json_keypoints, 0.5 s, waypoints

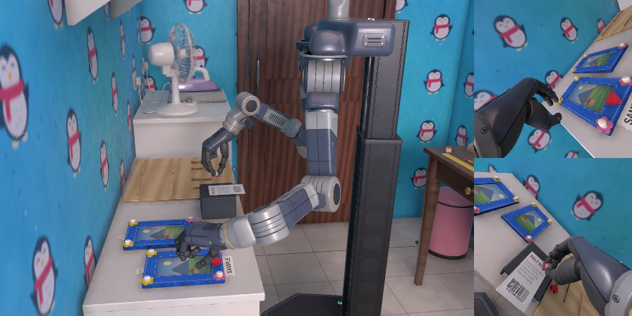R 393 67 138, -1 0 -100, 91 42 -1, 6, tips 15 35 125, 24 57 125, 6 55 125, -10 42 58, -22 41 53. L 380 520 91, 40 -15 -91, -85 31 -42, 23, tips 15 -28 124, 23 -65 126, 6 -65 125, -10 -40 66, -22 -39 59. Base. Camera 186 1383 640, 10 -94 -33, -99 -10 0
{"right": {"points": [394.1, 66.9, 258.1, 381.3, 61.5, 138.1, 405.3, 72.5, 138.0], "thumb": [15.3, 34.9, 124.6], "index": [23.8, 57.4, 125.3], "middle": [6.1, 55.3, 125.2], "ring": [-10.1, 42.5, 58.1], "little": [-21.9, 41.0, 52.8]}, "left": {"points": [332.7, 537.3, 200.2, 362.0, 526.2, 82.4, 398.3, 513.1, 100.4], "thumb": [15.1, -27.8, 124.1], "index": [23.4, -65.3, 125.6], "middle": [5.8, -65.5, 125.4], "ring": [-9.6, -40.0, 65.6], "little": [-21.6, -39.2, 59.3]}, "base": [0.0, 0.0, 0.000]}

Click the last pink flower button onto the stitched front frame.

{"right": {"points": [425.8, 269.5, 244.1, 416.5, 267.3, 124.0, 435.9, 272.4, 124.1], "thumb": [15.2, 42.5, 122.6], "index": [23.6, 55.1, 124.7], "middle": [6.2, 51.3, 123.5], "ring": [-10.3, 42.6, 57.9], "little": [-21.5, 40.8, 53.0]}, "left": {"points": [332.6, 537.2, 200.3, 361.8, 526.1, 82.5, 398.4, 512.8, 100.6], "thumb": [15.2, -27.5, 124.2], "index": [23.4, -65.4, 125.6], "middle": [5.8, -65.5, 125.3], "ring": [-9.6, -39.2, 65.1], "little": [-20.7, -39.4, 59.3]}, "base": [0.0, -0.2, 0.000]}
